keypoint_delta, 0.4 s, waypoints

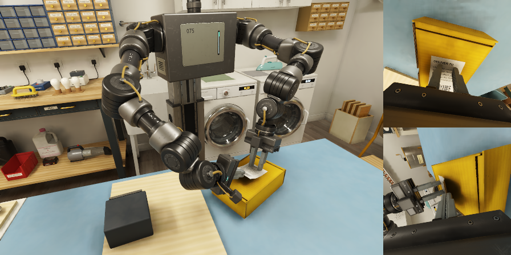R 141 441 517, 68 47 56, -36 88 -29, 0. L 210 455 573, -19 96 -20, 63 -3 -78, 25. Base. Camera 1304, -2 45 89, 100 5 0

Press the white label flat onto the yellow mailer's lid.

R496509497506484504492517493 L500509500500501499500501499 B500500500
